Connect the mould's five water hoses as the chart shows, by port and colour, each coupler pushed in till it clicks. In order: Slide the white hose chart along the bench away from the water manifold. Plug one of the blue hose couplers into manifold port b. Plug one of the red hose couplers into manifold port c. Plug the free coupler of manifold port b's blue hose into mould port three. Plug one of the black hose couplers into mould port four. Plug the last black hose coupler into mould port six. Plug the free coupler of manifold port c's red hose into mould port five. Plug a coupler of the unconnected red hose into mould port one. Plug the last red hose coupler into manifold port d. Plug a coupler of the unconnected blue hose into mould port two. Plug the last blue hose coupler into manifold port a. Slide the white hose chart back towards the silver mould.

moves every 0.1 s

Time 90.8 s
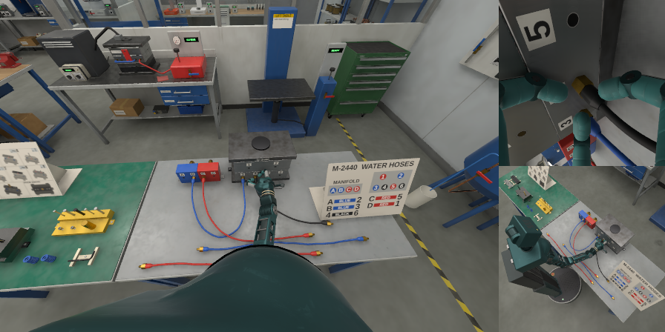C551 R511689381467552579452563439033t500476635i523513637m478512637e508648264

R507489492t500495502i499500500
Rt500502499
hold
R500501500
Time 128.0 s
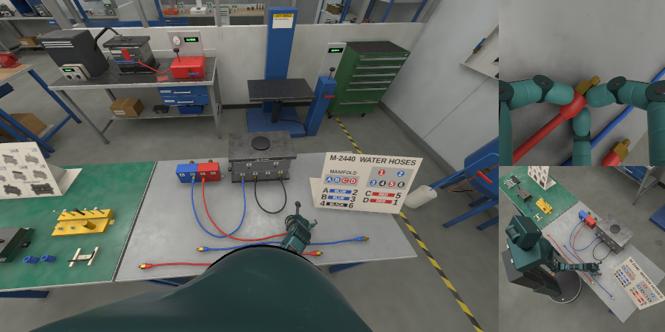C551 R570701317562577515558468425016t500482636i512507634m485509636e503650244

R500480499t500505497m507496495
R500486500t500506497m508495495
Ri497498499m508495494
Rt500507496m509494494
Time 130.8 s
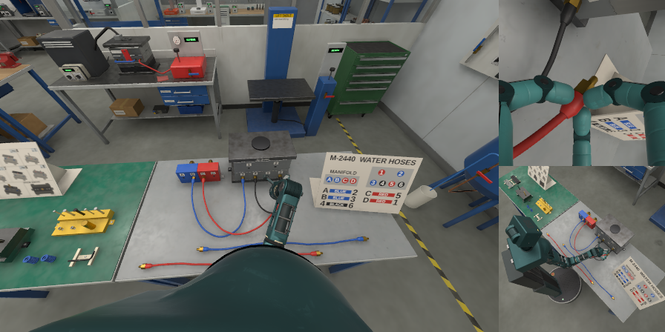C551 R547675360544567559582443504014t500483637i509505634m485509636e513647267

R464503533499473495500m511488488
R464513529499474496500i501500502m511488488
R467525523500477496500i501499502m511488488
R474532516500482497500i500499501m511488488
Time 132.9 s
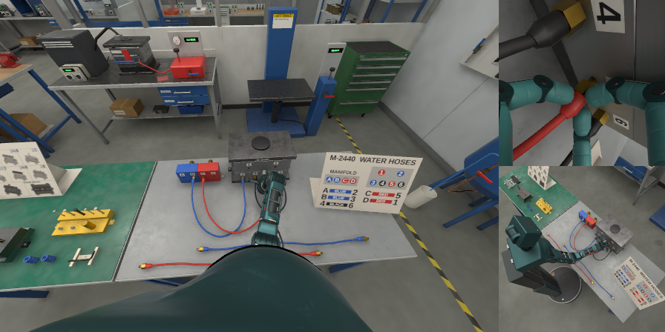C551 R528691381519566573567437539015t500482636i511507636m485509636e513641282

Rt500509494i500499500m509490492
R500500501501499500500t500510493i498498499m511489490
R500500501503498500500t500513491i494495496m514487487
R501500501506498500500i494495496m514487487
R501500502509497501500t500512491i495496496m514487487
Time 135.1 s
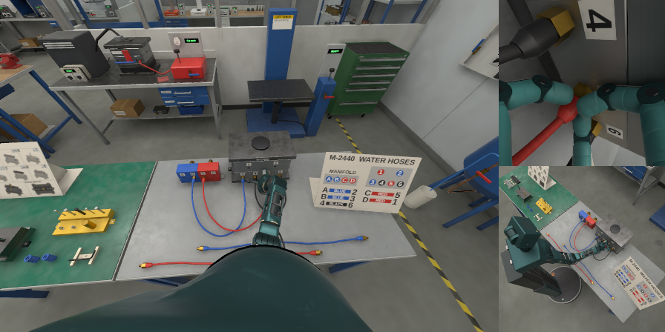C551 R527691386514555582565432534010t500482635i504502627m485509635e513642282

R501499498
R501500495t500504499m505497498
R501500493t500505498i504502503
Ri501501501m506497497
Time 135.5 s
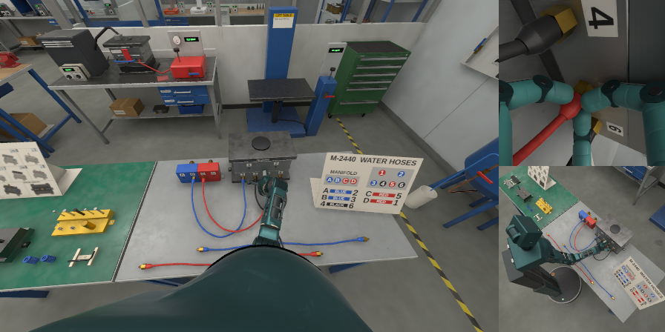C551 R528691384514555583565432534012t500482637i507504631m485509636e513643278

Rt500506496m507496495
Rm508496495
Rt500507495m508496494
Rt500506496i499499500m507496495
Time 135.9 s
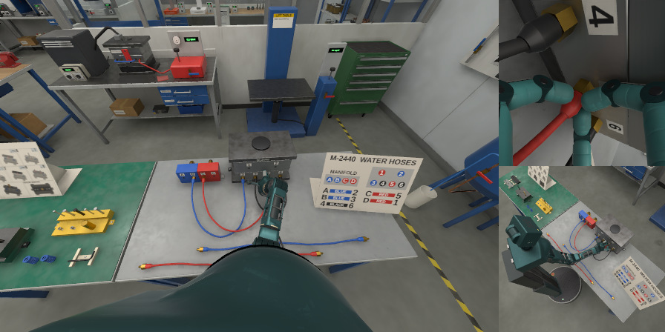C551 R528691383515555582565432534013t500482637i508504632m485509637e513643278

R500501498t500503498m503498498
R500501500t500499500i501500500m499500500
Ri502501500
Rt500498500i503502500m498501500
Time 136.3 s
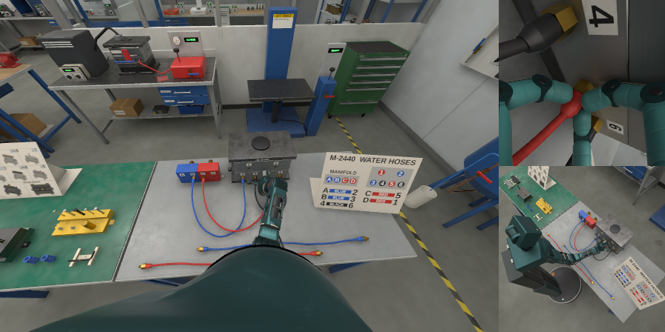C551 R528691384515555582565432534014t500481637i508505632m485509637e513643279

Rt500497500i503502500m497502500
Rt500495500i505503501m495503500
R500499499t500493500i510506503m494503500
R499497497t500496500i511506504
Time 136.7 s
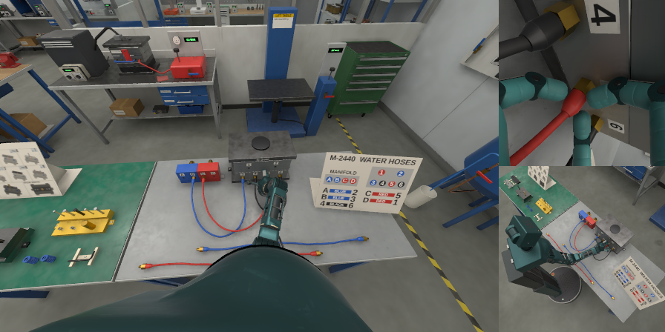C551 R527691383515555582565432534027t500474637i514508633m479512637e513643278

R497490492t500499499i512507504
R495484488i510506504
R496488489i504502502
R498495495i500500501
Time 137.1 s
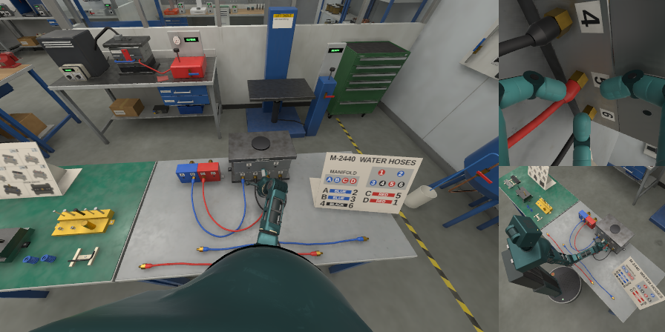C551 R526686379515555582565432534036t500475636i524514637m478513637e512645274

Ri498499500
hold
hold
hold
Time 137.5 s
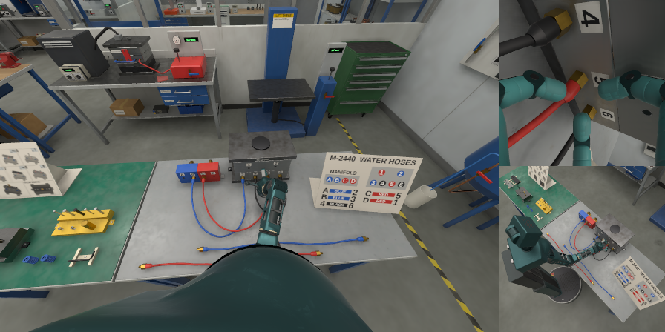C551 R526686379515555582565432534035t500475636i523513637m478513637e512645274

R501491496500501501500
R504483490499504503500
R511478477498511507500
R519478465497517511500
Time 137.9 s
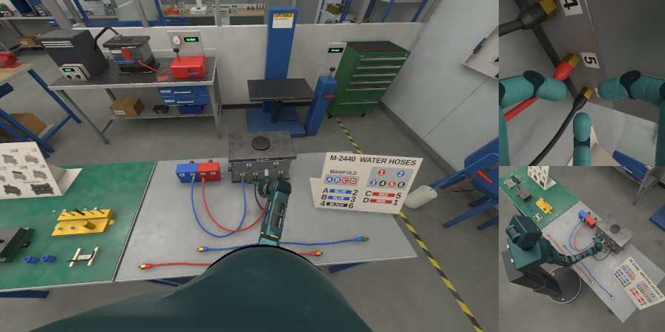C551 R529679372520558579574438527035t500475636i522513637m478513637e512646270

R525484455497521512500
R527493450497524512500
R527500447497525511500
R527503446497525509500
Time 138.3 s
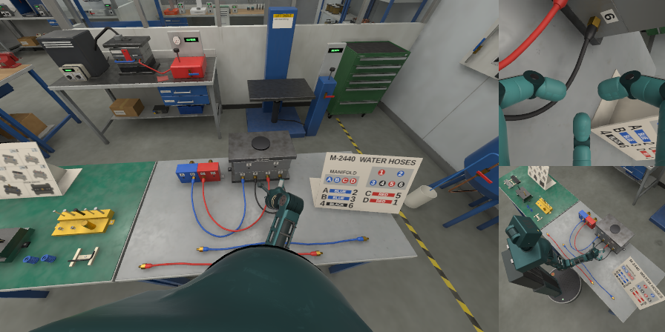C551 R541676350534566567588453501035t500475636i522513637m478513637e509649257

R526505446498526508500
R526506446498526508500
R525507446498526507500
R523508446498527506500
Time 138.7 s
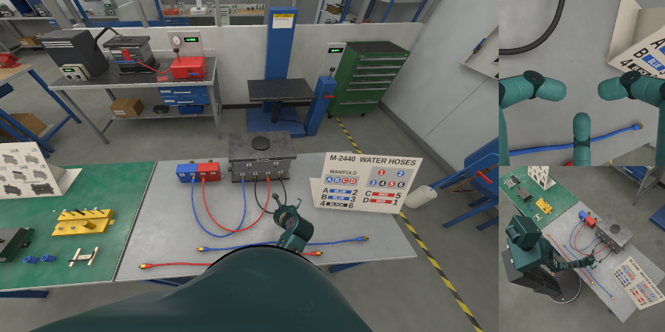C551 R552679325549573548587463467035t500475636i522513637m478513637e503650243

R522510446498527505500
R522513446498527505500
R522515447499527504500
R521517450499526502500
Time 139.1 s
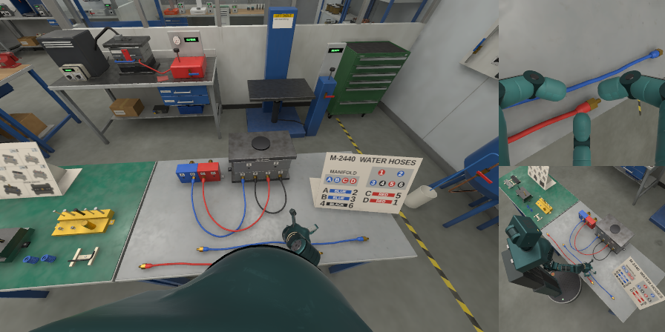C551 R561684304557577528573468439035t500475636i522513637m478513637e493649235

R518518458499522501500
R514519467500518500500
R510517480500511499500
R506512491499505499500
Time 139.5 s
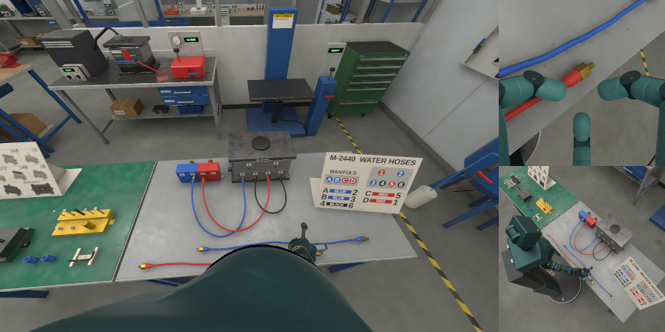C551 R568692289562578512555469422035t500475636i522513637m478513637e486648233

R503506497
R501502500
hold
hold
R505498501493503499500
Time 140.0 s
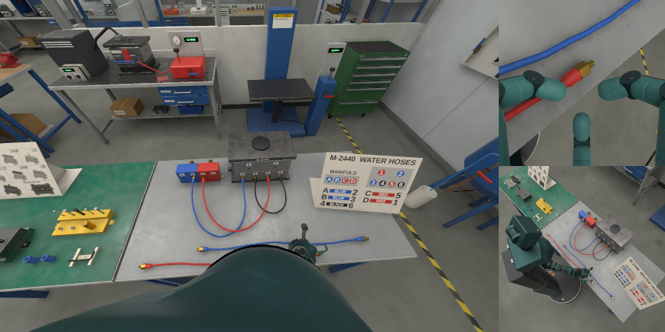C551 R568693288562578511554468422035t500475636i522513637m478513637e486648233

R509498503486507498500
R511504504483508497500
R510511503484507497500
R506514502490505498500
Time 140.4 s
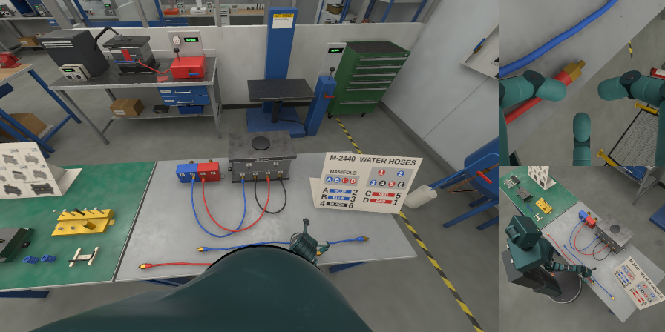C551 R572695289565575487544449426035t500475636i522513637m478513637e496650237

R502514501
R499512499
R499507500
R499504506
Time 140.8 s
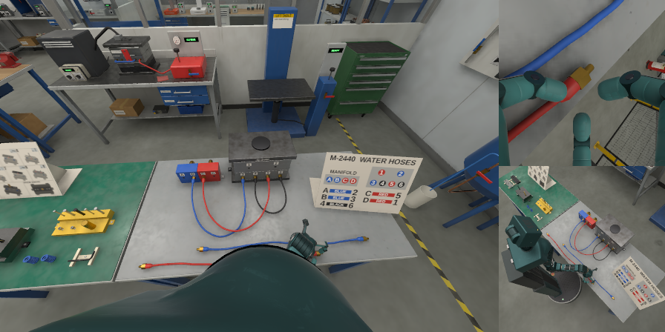C551 R573699289565574484542447427034t500475636i522513637m478513637e497650238

R499503512t500499501
R499502516
R499502517t500497502
R499502517t500496502
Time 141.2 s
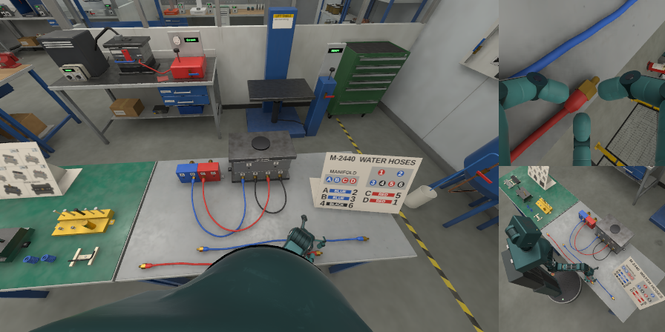C551 R572700295565574484543447427033t500477635i522513637m478513637e500650240

R499501515
R499498509t500495503
R500493503t500495503
R500487500t500496502
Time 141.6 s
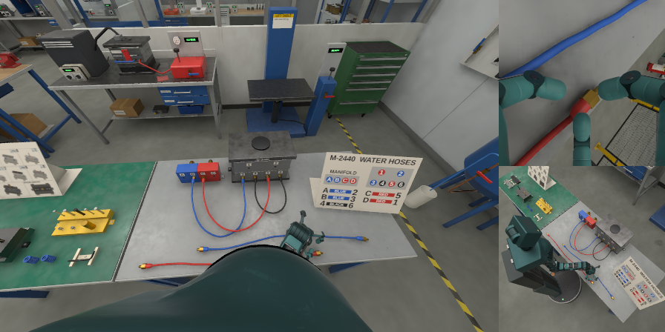C551 R572698298565574484543447427036t500473638i522513637m478513637e502650242

R500483497501499500500t500500499
R496484489507497501500t500502499
R492489480513494503500t500502499
R491497476516492503500t500502499
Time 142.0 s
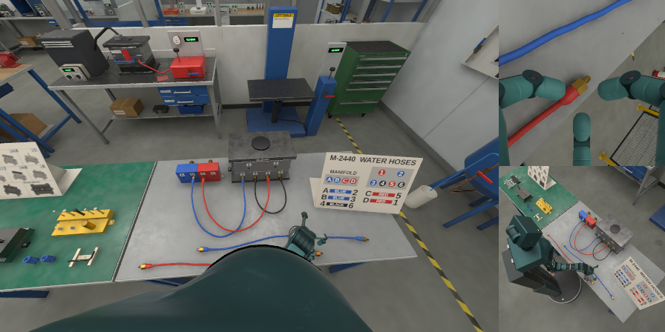C551 R570692294564577495548456424035t500474637i522513637m478513637e496650236

R491503478516493502500
R494503487510496501500
hold
R501501501500500500500
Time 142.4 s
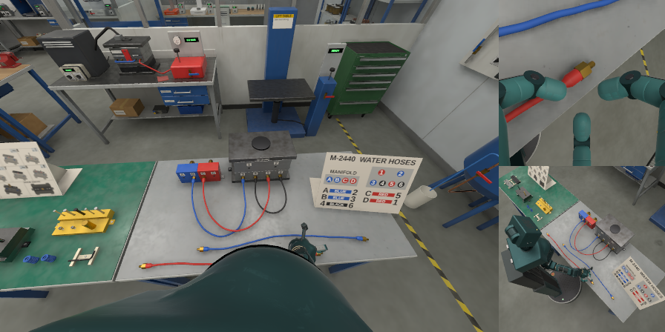C551 R568693289562578512554469422035t500475637i522513637m478513637e486648233

hold
R502502500
R510509501500500499500
R519516503
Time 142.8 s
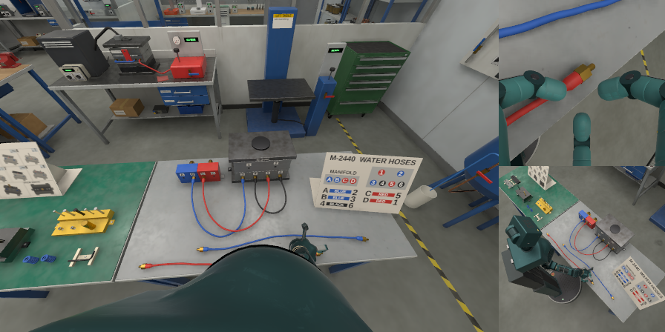C551 R570695289562577511554468422035t500475637i522513637m478513637e487648234

R518518504500500499500
R512517502500500499500
R505513501
R501508500t500502500i497498500m503498500
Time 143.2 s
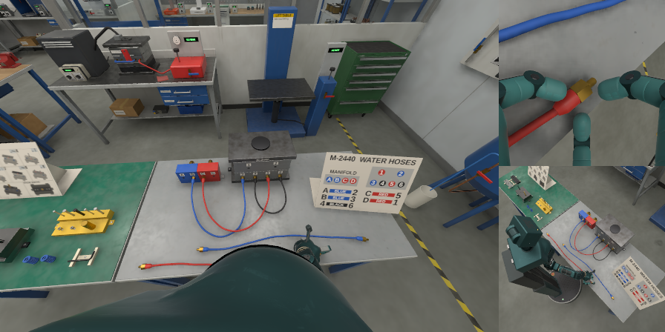C551 R575702290563577511553468422035t500475637i522513637m478513637e490649237

R499504500t500505500i495497500m505497500
R499503500
R500503500t500504500i495497500m505497500
R500504500t500503500i495497500m505497500
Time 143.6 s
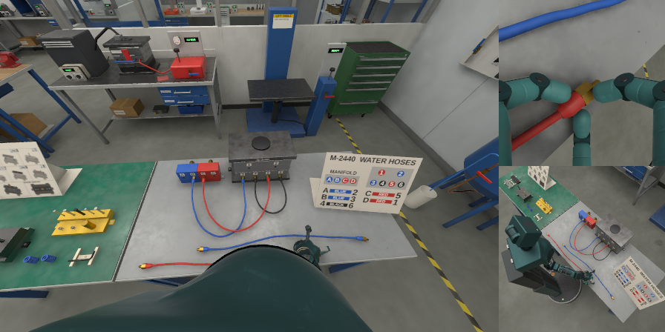C551 R575703290563577512553468422024t500480636i517510637m482510637e491649237

Rt500503500i495497500
Rt500499500i495497500m500500499
Rt500501499i497498498m503498498
Rt500502498i495497496m505497497
hold
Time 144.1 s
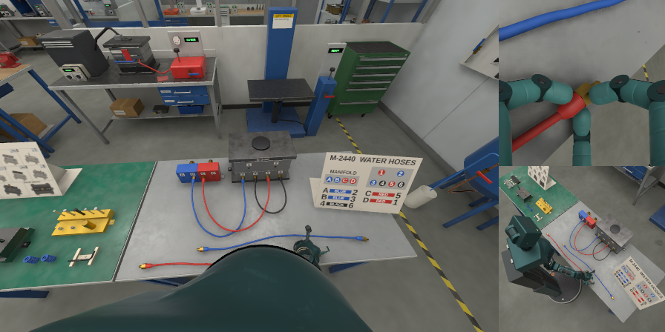C551 R576703290564576512553468422018t500481636i514508636m485509636e491649237

R500502500m505497497
R500498500t500503499
R500492500t500503498m506496496
R500484500t500505497i496498499m507495495
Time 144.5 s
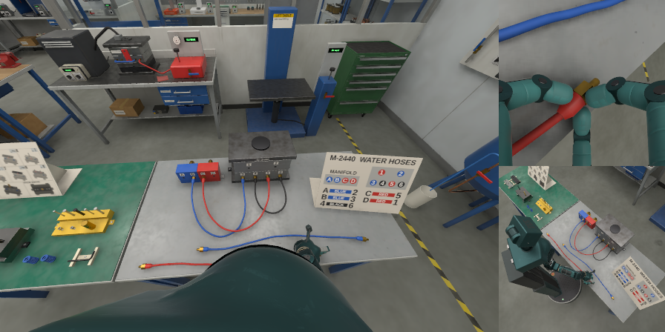C551 R575701290563577511553468422016t500481636i511506634m485508636e491649237

R500480500t500506497m508495495
R500485500i497498499m509494494
R500494500t500507496i497498499m509494493
Ri496498499m510493492
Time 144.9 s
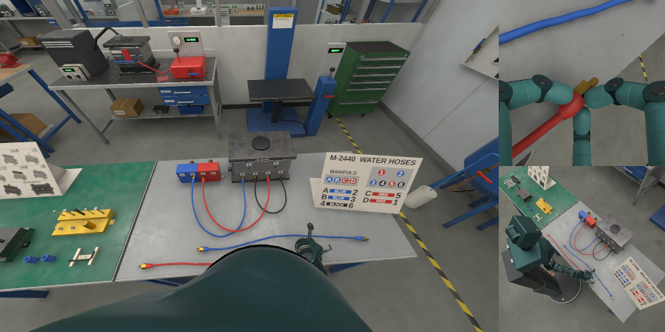C551 R575696290563577512553468422015t500482636i510506634m486508637e491649237

Rt500508495m511492491
R500499501m511492490
R497493505500498500500t500509494i496497498m512491490
R493486511501494501500m513491489
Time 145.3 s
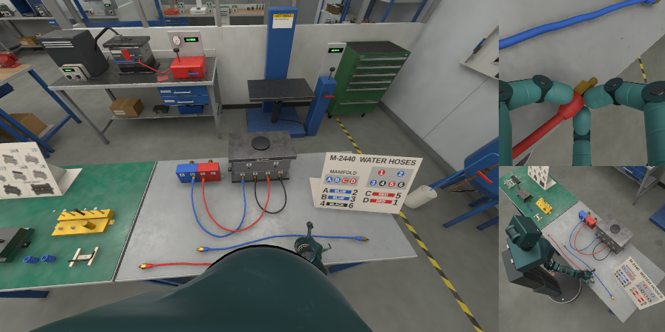C551 R574694292563577513555468423014t500482636i510506634m486508637e491649237

R485481523501487502500m513490489
R478478534501481503500m513490489
R473479541502477503500m513490488
R470481544502476502500m513490488
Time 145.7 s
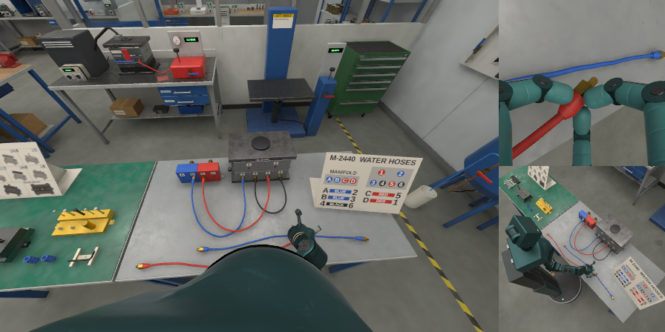C551 R564685307554578532576471441014t500482636i510506634m486508637e495650238

R468484545502476501500m512490488
R466486545503476501500t500510493i496497499m512489488
R464488544502476501500m512489488
R462490543502476500500m512489488
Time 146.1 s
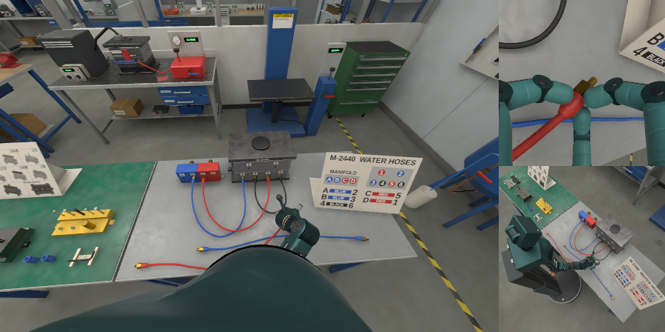C551 R551680325541577548590473467014t500482636i510506635m486508637e502650243

R461491542502476500500m512489488
R460491541502477500500i497498498m512488487
R459491540502477499500i497498499m513488487
R459492540503477499500m512488487
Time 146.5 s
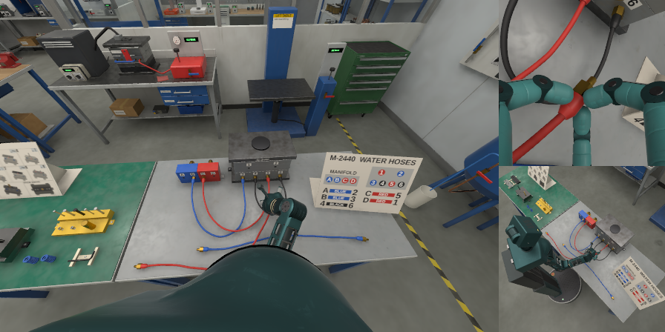C551 R531675345521575563596471503014t500482636i509505635m486508637e508650252

R458492540503477499500i498498500m512488487
R458491539503478498500m512488487
R458491539504479498500m512488487
R460492538504480498500m512488487
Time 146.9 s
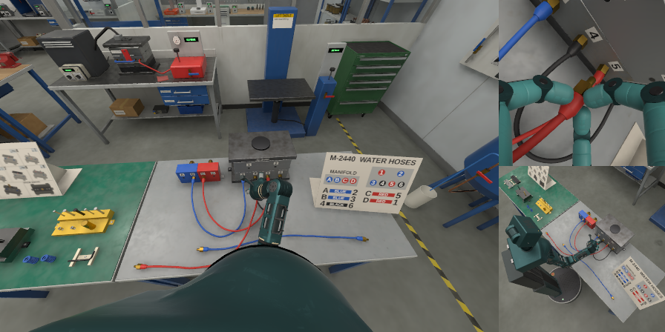C551 R512672363501571570589467531014t500482636i510505635m486508637e510647266

R465495535503483498500i498499500m512488487
R473498529502488498500i499499500m512488487
R485500521501493499500m512488487
R494501513i499499501m512488487
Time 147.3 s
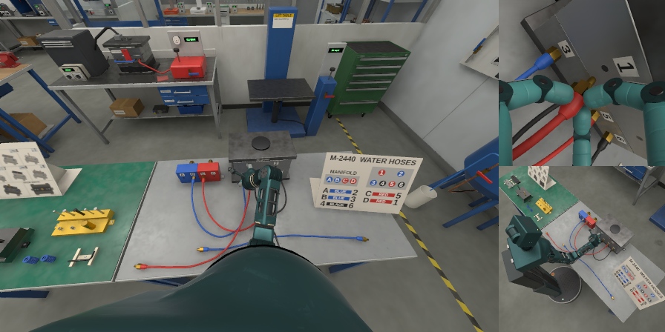C551 R502671374492570571582464544014t500482636i510506635m486508637e510643278

R498501506501499500500m512487487
Rm512487487
Rm512487487
Rm512487487
Rm512487487
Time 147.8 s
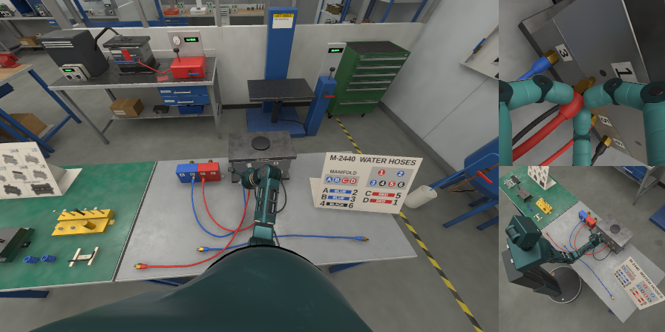C551 R502671375492569572582464544014t500482636i509505635m486508637e510643279

R502500502504501500500m512487487
R503500504508502501500i500499501m512487487
R501500504506501501500m512488487
R500499505m512487487
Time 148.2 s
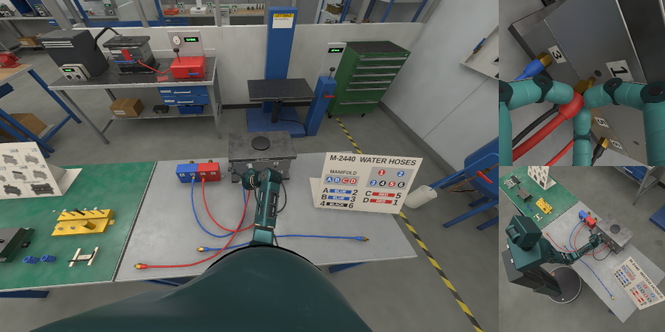C551 R502671377492563577583461540014t500482636i509505635m486508637e509644276

R500499506m512487487
R500500506m512487487
R500500505m512487487
R500500504m512487487
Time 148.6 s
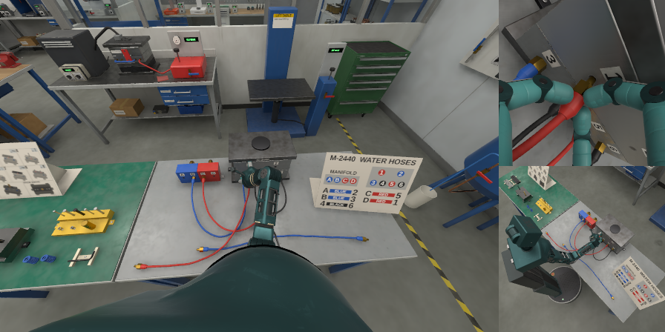C551 R502671379492563577583461540014t500482636i510506635m486508637e510643278

R500500503m512488487
Rm512488487
Rm512488487
Rm512488487
Rt500512491i499499500m514486484
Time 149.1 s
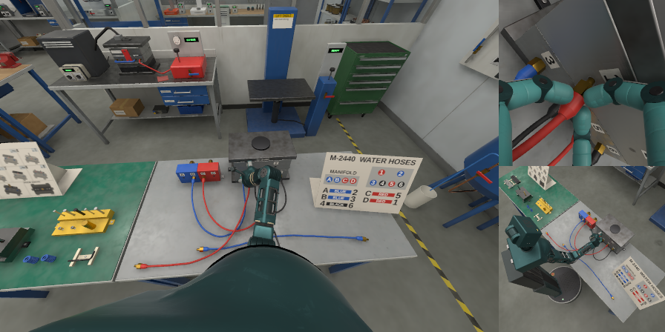C551 R502671380492563577583461540014t500482636i510506635m486508637e510643279

R500500502502500500500i498498500m515486483
R500500502503501500500i498498500m515486483
R501500503504501500500m514486484
R501500505503500500500i498498500m514486484
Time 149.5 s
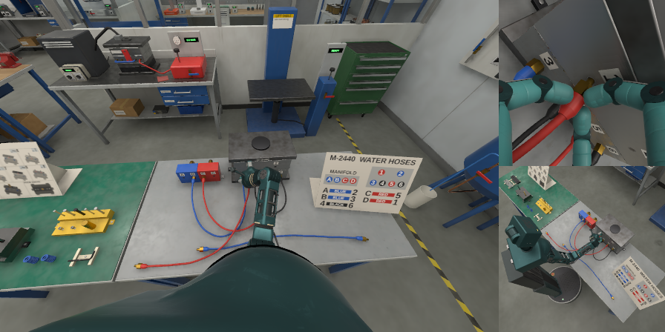C551 R502671380493560579583460538014t500482636i510506635m486508637e509643278

R500500508502500500500i498498500m514486484
R500499512i499499500m514486484
R500500514i499499500m514486484
R500500515i499499501m514486485
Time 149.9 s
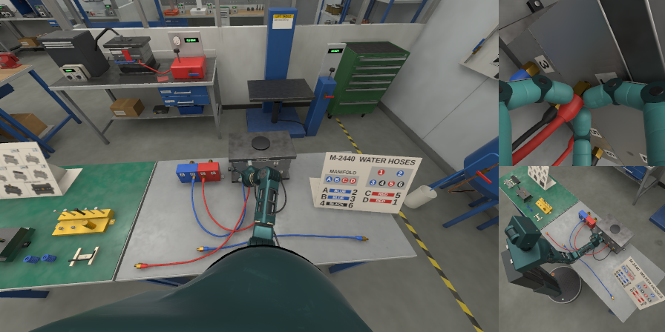C551 R502671383492560580583460538014t500481636i509505634m486508636e510643280

R499500517t500511494i490494492m515491490
R499500520
R499500522
R499501522i495497497
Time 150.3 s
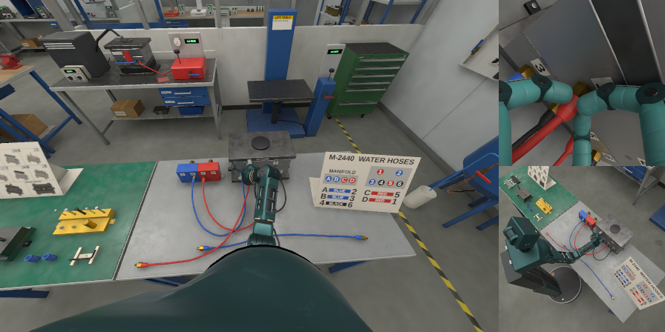C550 R501671386492559580583460538010t500481636i503502628m485508636e510642284

Rt500510494i500500502m513493492
Rt500507496i503501504m510494495
Rt500504498i506503506m506496497
R500501519i507504507m505497498
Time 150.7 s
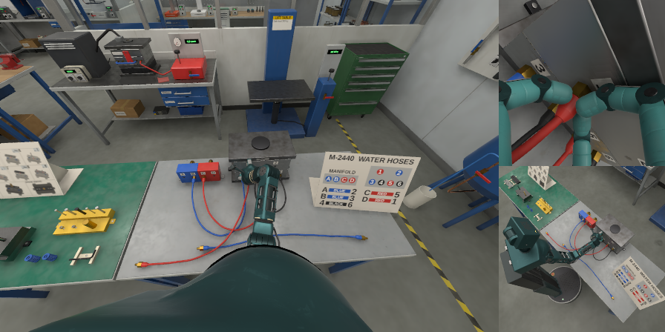C550 R501671386492560580583460538010t500481636i503502627m485508635e510642284

R500501518
R500501513
R501501507
R501501502
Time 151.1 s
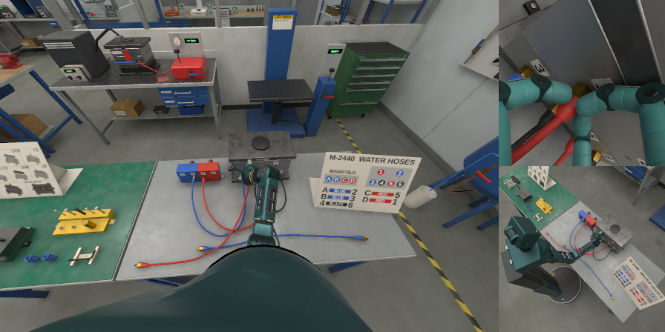C551 R502671385493559580583459538010t500481636i503502628m485508635e510642282

R501501497
R501501495i505503505
R501501494i503501503m505497497
R501501495i500500499m506497496
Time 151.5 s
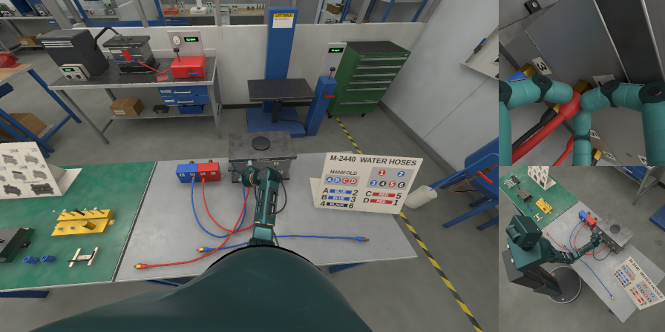C551 R502671382493559581583459537013t500481636i507504633m486508636e510643278

Rt500505497i499500500m507496495
R501500497
Rt500506496i499499500m508496494
Rt500505497m507496495
R501501499t500502499i500500499m502499499
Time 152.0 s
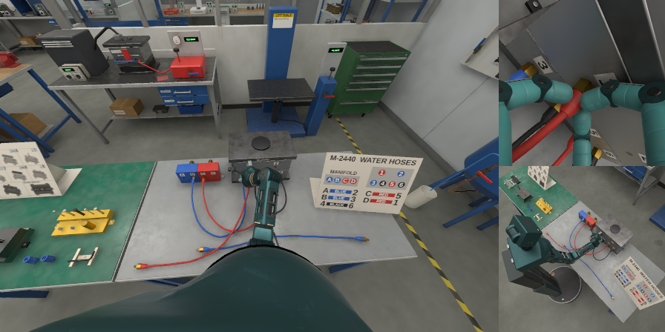C551 R502671381493559581583459537012t500481637i507504632m486508636e510643278

R501501501t500499500i501500500m499500500
Rt500498500i502501500m499501500
Rt500498500m498501500
Rt500497500i503502500m497502500
